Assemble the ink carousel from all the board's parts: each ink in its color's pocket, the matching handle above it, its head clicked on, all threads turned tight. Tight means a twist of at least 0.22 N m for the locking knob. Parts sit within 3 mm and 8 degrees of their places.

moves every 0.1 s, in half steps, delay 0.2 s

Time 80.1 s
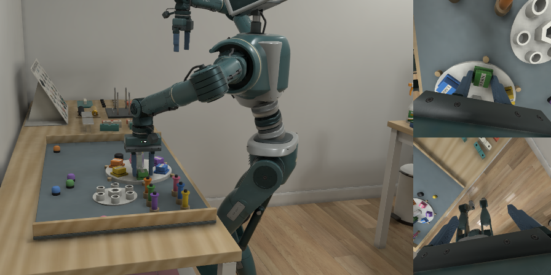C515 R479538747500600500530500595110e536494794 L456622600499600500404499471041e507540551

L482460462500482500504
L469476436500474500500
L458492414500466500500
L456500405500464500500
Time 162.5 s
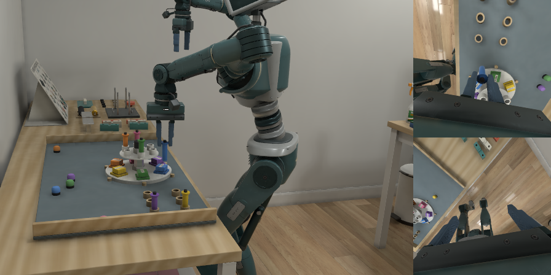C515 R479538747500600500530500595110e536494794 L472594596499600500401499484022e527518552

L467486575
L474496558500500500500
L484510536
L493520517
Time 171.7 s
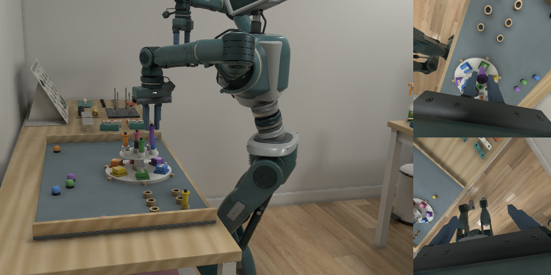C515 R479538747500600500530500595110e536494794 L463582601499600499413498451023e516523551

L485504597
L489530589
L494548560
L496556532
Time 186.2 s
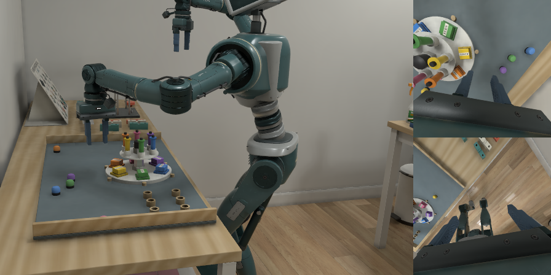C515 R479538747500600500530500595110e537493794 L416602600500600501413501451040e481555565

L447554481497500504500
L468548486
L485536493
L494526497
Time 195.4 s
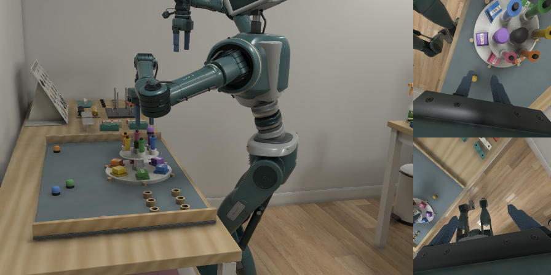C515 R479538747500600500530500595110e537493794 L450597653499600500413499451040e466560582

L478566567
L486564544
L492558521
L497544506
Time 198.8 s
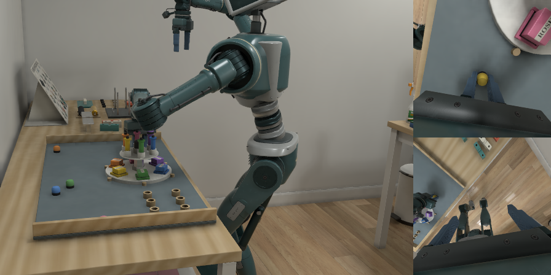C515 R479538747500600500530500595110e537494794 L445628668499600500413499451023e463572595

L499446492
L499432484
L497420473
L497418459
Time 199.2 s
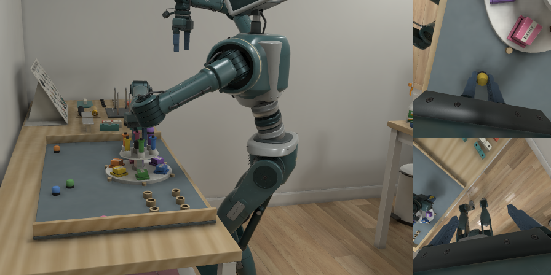C515 R479538747500600500530500595110e537494794 L445617667499600501413499451023e462568593

L495422444
L496432430
L496442420
L494452416
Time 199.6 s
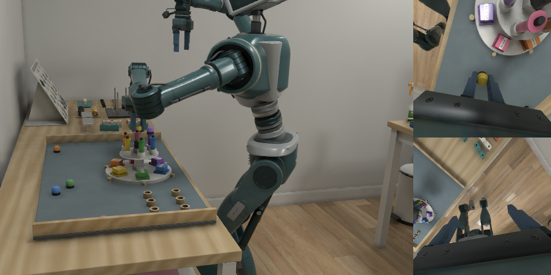C515 R479538747500600500530500595110e537494794 L444600657499600501413499451023e464559583

L493460412
L494468408
L494474406
L494480404
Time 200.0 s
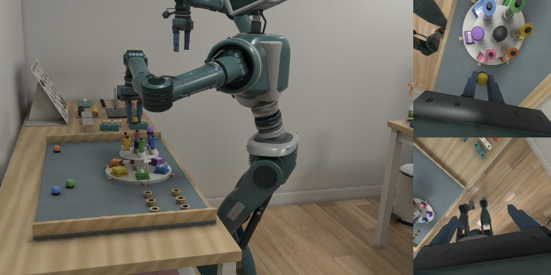C515 R479538747500600500530500595110e537494794 L444590640499600501413499451023e472552572

L494488406500500498500
L495504422
L495518444
L497526469
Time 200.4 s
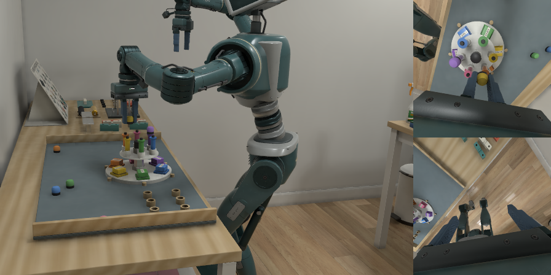C515 R479538747500600500530500595110e537494794 L443586617500600501413500451023e490542557

L498526487
L500520498
L500512500
hold
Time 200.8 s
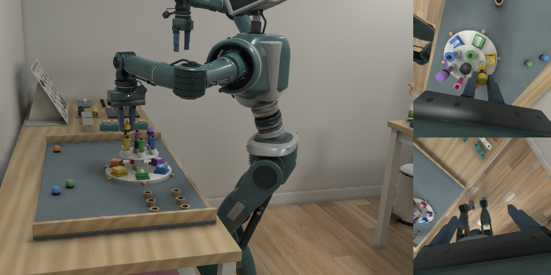C515 R479538747500600500530500595110e537494794 L442591611500600501413500451023e494540556

hold
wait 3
L502502502
L502506502
L502510500
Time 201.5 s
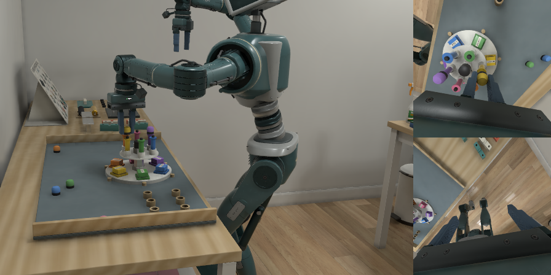C515 R479538747500600500530500595110e537494794 L442592611500600501413500451023e494540556

L502512500
L500512500498500502500
L500510500
hold
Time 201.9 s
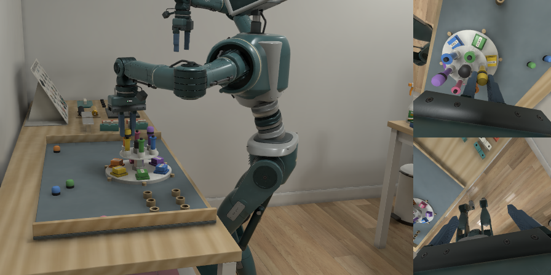C515 R479538747500600500530500595110e537494794 L443595611499600500413499451023e494540556

hold
L500508500
L500512500
L500516500
L500518498
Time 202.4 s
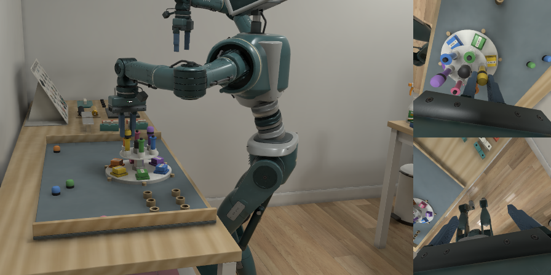C515 R479538747500600500530500595110e537494794 L443595611499600499413499451023e494540556

L500520498
L500516500
L500520498
L500522498
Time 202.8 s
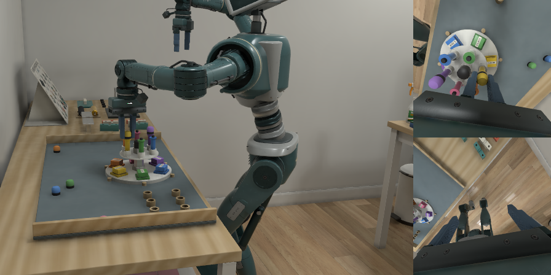C515 R479538747500600500530500595110e537494794 L443596611499600499413498451023e494541556

hold
L500522498500500498500
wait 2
L498502500
L500502500500500498510
hold
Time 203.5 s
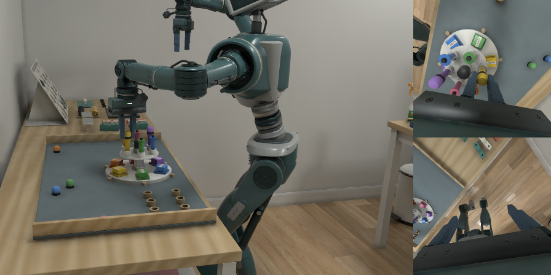C515 R479538747500600500530500595110e537494794 L443596611499600500413499451023e494541556

hold
hold
hold
hold
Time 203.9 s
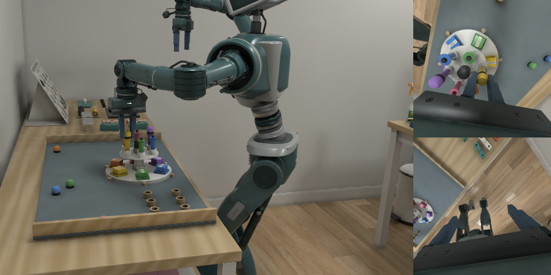C515 R479538747500600500530500595110e537494794 L443596611499600500413499451023e494541556

hold
hold
L500498500
L500484500
L498468500
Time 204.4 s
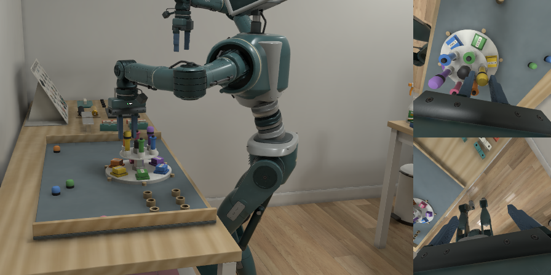C515 R479538747500600500530500595110e537494794 L443596611499600500413499451033e494541556

L498450498
L493438495500500500504
L476448484
L456472470500500500503
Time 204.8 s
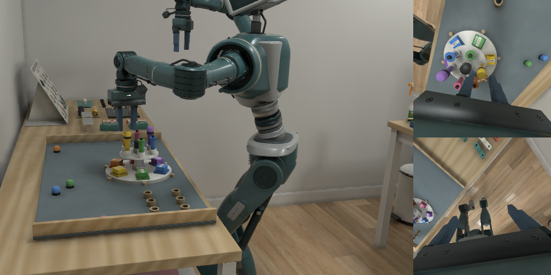C515 R479538747500600500530500595110e537494794 L442586610499600500413499451035e493540556

L440512459
L431546452
L430562449
L430564447
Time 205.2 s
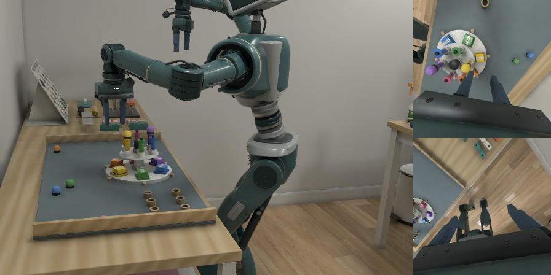C515 R479538747500600500530500595110e537494794 L432585603499600500413500451038e491541557

L430564449
L430564449
L430566449
L435568452
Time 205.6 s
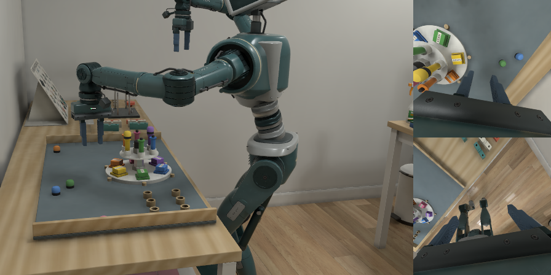C515 R479538747500600500530500595110e537494794 L415601590500600500413500451038e484548561

L451562465
L468554476
L484542487
L494530497
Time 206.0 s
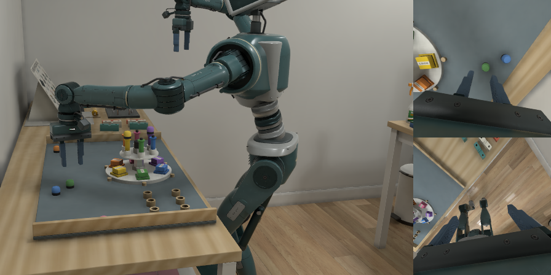C515 R479538747500600500530500595110e537494794 L404614582500600500413500451038e478554567

L500518500
L500510500
hold
L500502500
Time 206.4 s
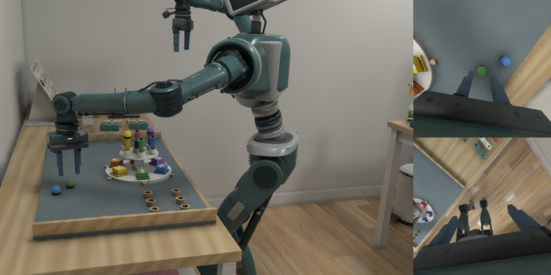C515 R479538747500600500530500595110e537494794 L403618582499600500413499451038e477555568

hold
hold
L500508500
L500518500
L500528500
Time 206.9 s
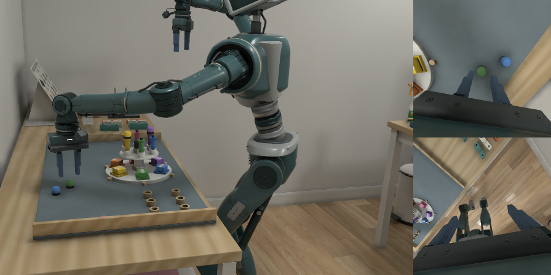C515 R479538747500600500530500595110e537494794 L403619582499600500413499451038e477556568

L500534500
L500530500
L500522500
L500514500
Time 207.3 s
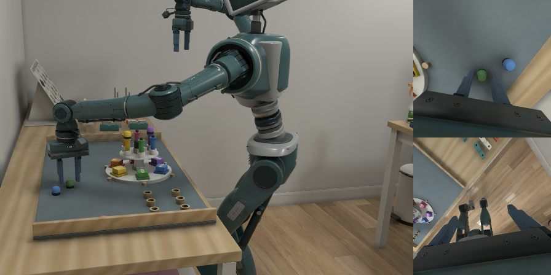C515 R479538747500600500530500595110e537494794 L403626582499600500413499451038e477558569

L500508500
hold
hold
L500500500500500500476
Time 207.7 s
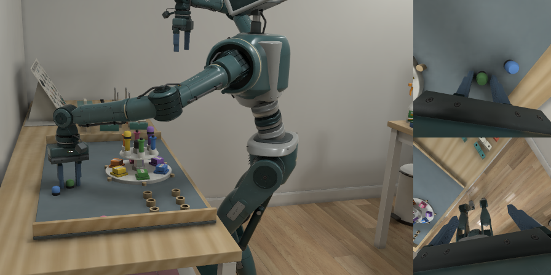C515 R479538747500600500530500595110e537494794 L403628582499600500413499451038e477559570

hold
hold
hold
hold
hold
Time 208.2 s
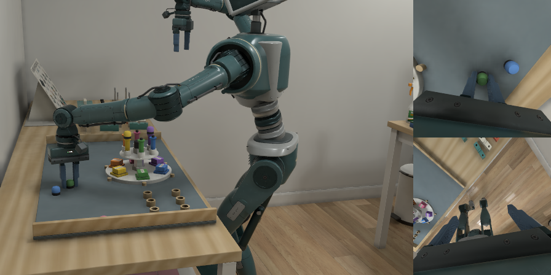C515 R479538747500600500530500595110e537494794 L404628582499600500413499451023e477559570

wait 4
L500486500
L504470503
L511454506
L521444510
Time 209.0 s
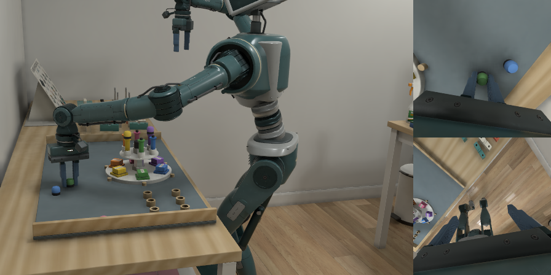C515 R479538747500600500530500595110e537494794 L404626582499600500413499451023e477558569

L538434517
L552426525
L566426532
L573430537
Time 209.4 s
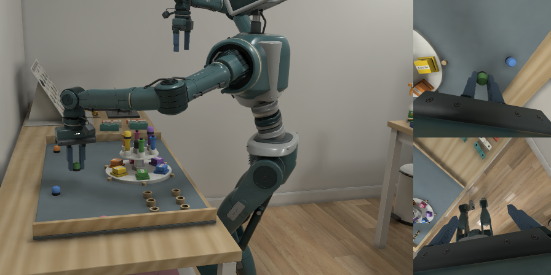C515 R479538747500600500530500595110e536494794 L411610586499600500413499451023e483551562

L579434538
L582436541
L584440541
L586446541
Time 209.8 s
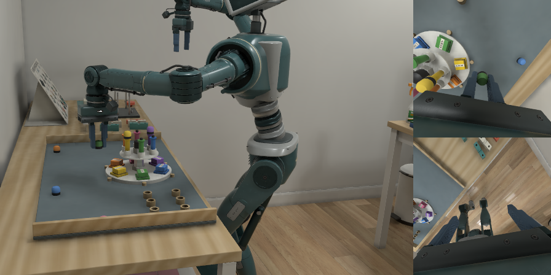C515 R479538747500600500530500595110e536494794 L428595594498600499413498451023e493541556

L589454546
L589466546
L573494535
L552520525
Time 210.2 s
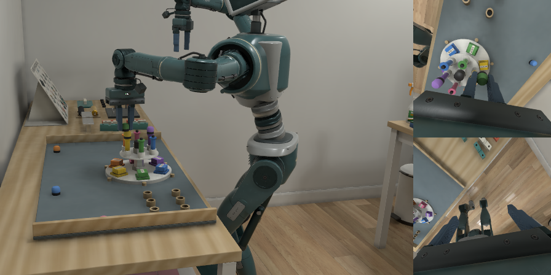C515 R479538747500600500530500595110e536494794 L445586603498600499413498451023e500535553

L526532515
L509532506
L502524500
L500512500
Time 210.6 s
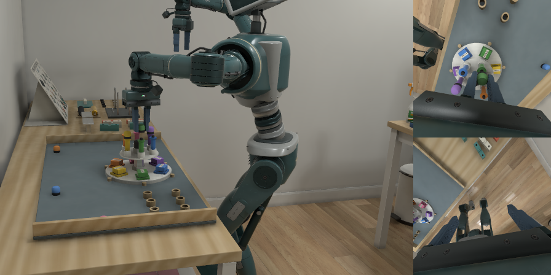C515 R479538747500600500530500595110e537494794 L454591608499600500413499451023e505531552

L498504500
hold
hold
hold
hold
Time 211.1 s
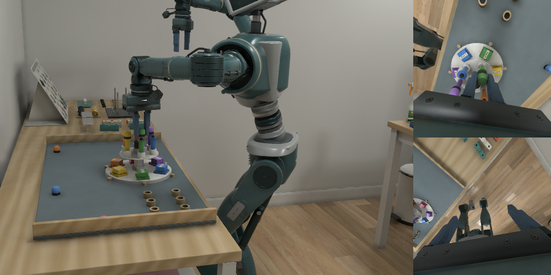C515 R479538747500600500530500595110e537494794 L454593608499600500413499451023e505531552

L500504500
L500508500
L500510500
L500510500
L500510500
L500510500
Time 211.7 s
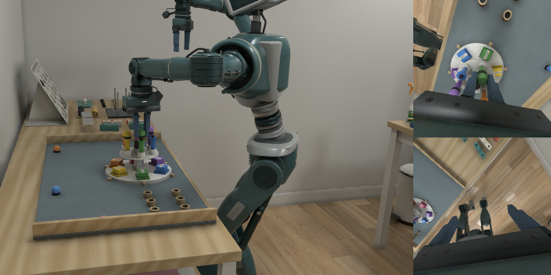C515 R479538747500600500530500595110e537494794 L454594608499600500413499451023e504531552

L500510500
hold
hold
hold
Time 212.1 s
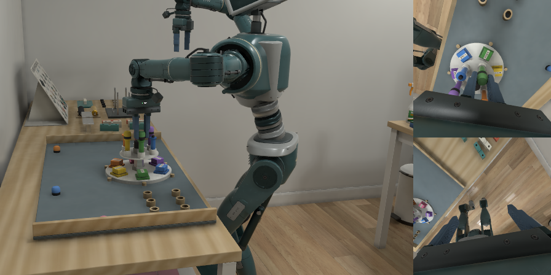C515 R479538747500600500530500595110e537494794 L454595608499600500413499451023e504532552

L500514500
L500516500
L500518500
L500516500
L500518498
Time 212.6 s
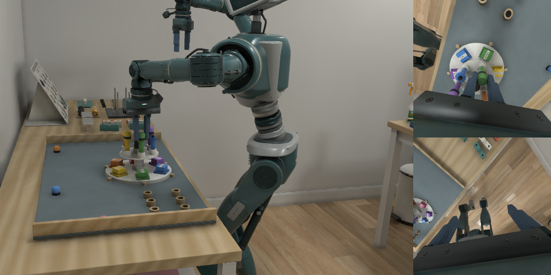C515 R479538747500600500530500595110e537494794 L454596608499600500413499451023e504532552

hold
L500520498
L500522500
hold
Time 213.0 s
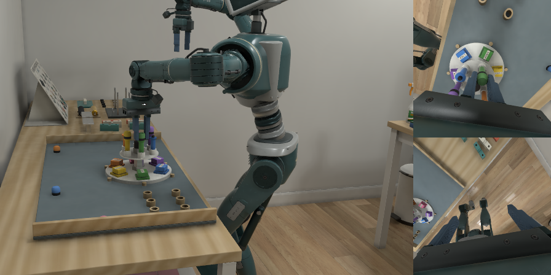C515 R479538747500600500530500595110e537494794 L454596608499600500413499451023e504532552

hold
L498500498
L500500498500500498510
hold
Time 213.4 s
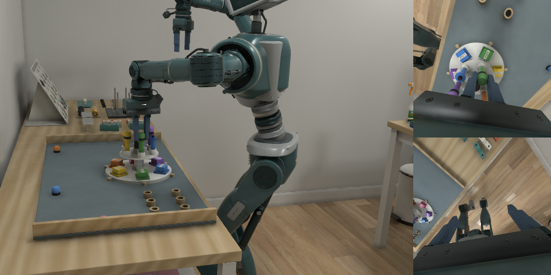C515 R479538747500600500530500595110e537494794 L454596608499600500413499451023e504532552

hold
hold
L500496500
L500484500
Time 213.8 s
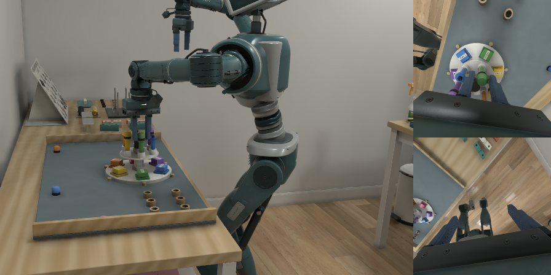C515 R479538747500600500530500595110e537494794 L454596608499600500413499451033e504532552

L498468500
L492450497
L484444489500500500503
L456472470
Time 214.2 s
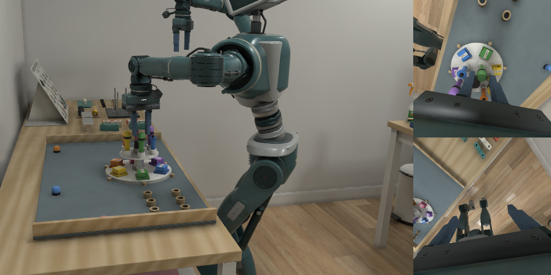C515 R479538747500600500530500595110e537494794 L454589607499600500413499451033e505531552

L429508451
L417530443
L415536443500500500503
L415538443
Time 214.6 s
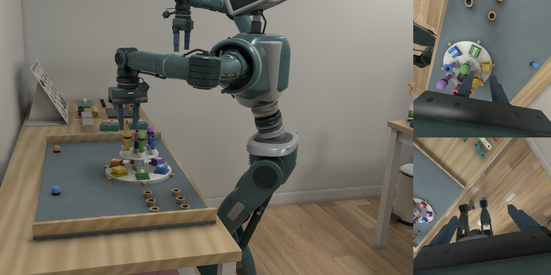C515 R479538747500600500530500595110e537494794 L440588598500600500413500451036e501534553

L415538443
L415538443
L417538443
L415536443
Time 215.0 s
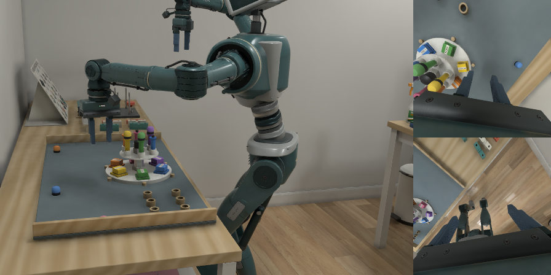C515 R479538747500600500530500595110e537494794 L422596585500600501413501451039e492543557

L413538442
L416542445
L425548450
L451554467
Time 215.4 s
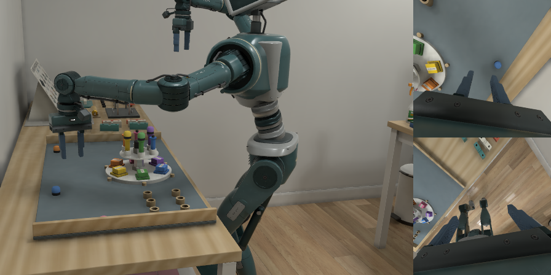C515 R479538747500600500530500595110e537494794 L404604572500600501413501451039e479552566

L478556486
L493546495
L496532497
L498518500
